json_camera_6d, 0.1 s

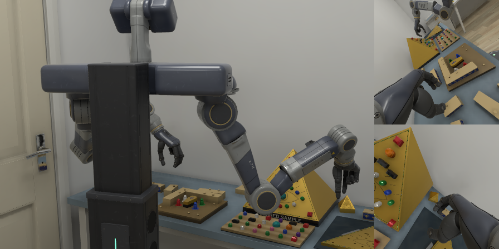R 514 226 1511, 1 98 18, 48 -16 86, 44, tips 15 17 125, 24 76 125, 7 76 126, -10 40 66, -21 39 60. L -71 157 1829, 4 98 21, -90 -6 43, 42, tips 15 -18 125, 24 -75 126, 7 -76 126, -10 -40 66, -21 -39 59. Base. Camera 1423, -2 -98 -18
{"right": {"position": [0.514, 0.226, 1.511], "rotation": [-0.879, -0.082, 0.470, 0.477, -0.164, 0.864], "gripper": 0.044, "thumb": [0.015, 0.017, 0.125], "index": [0.024, 0.076, 0.125], "middle": [0.007, 0.076, 0.126], "ring": [-0.010, 0.040, 0.066], "little": [-0.021, 0.039, 0.060]}, "left": {"position": [-0.071, 0.157, 1.829], "rotation": [-0.429, 0.208, -0.879, -0.902, -0.060, 0.427], "gripper": 0.042, "thumb": [0.015, -0.018, 0.125], "index": [0.024, -0.075, 0.126], "middle": [0.007, -0.076, 0.126], "ring": [-0.010, -0.040, 0.066], "little": [-0.021, -0.039, 0.059]}, "base": [0.000, 0.000, 0.000]}

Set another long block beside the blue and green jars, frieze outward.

{"right": {"position": [0.583, 0.251, 1.532], "rotation": [-0.864, -0.079, 0.498, 0.504, -0.162, 0.849], "gripper": 0.044, "thumb": [0.015, 0.017, 0.125], "index": [0.024, 0.076, 0.126], "middle": [0.006, 0.076, 0.125], "ring": [-0.010, 0.040, 0.066], "little": [-0.022, 0.039, 0.059]}, "left": {"position": [-0.090, 0.156, 1.843], "rotation": [-0.231, 0.192, -0.954, -0.973, -0.022, 0.231], "gripper": 0.042, "thumb": [0.015, -0.018, 0.125], "index": [0.024, -0.075, 0.126], "middle": [0.007, -0.075, 0.126], "ring": [-0.010, -0.040, 0.066], "little": [-0.021, -0.039, 0.059]}, "base": [0.000, 0.000, 0.000]}
